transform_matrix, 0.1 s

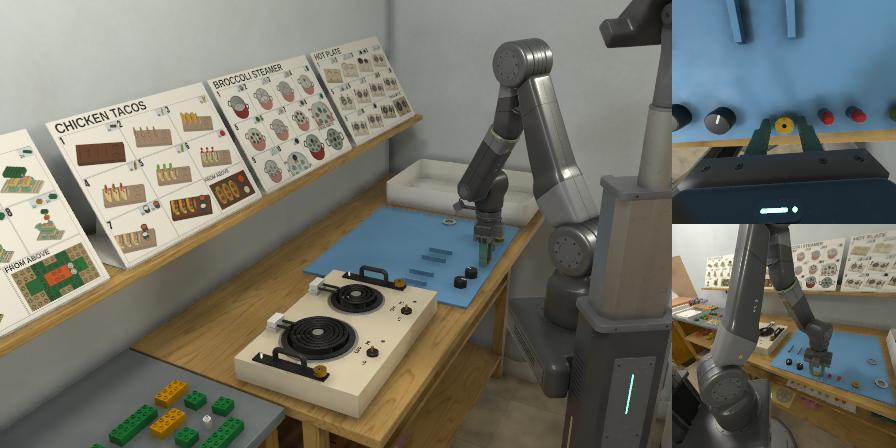R 389 126 27, 0 0 -100, 86 -51 0, 38. Base. Camera -1192 588 830, 92 -3 -39, -4 -100 -3
matrix: 0.505 0.863 -0.001 0.389 0.863 -0.505 0.002 0.126 0.001 -0.002 -1.000 0.027; gripper: 0.038
base: 0.000 0.000 0.000

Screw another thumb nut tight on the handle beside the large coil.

matrix: 0.506 0.862 -0.002 0.390 0.862 -0.506 0.003 0.127 0.002 -0.003 -1.000 0.027; gripper: 0.000
